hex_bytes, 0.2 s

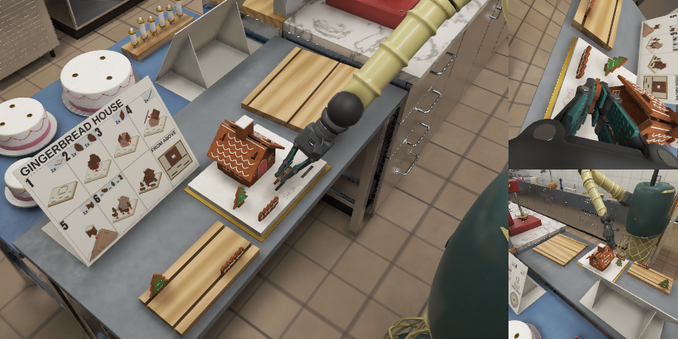R 68 980 833, -62 75 -23, -71 -40 58, 7. Camera 1082, -1 76 65, 100 1 0

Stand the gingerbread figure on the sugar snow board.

7717C28418028057F2ED8
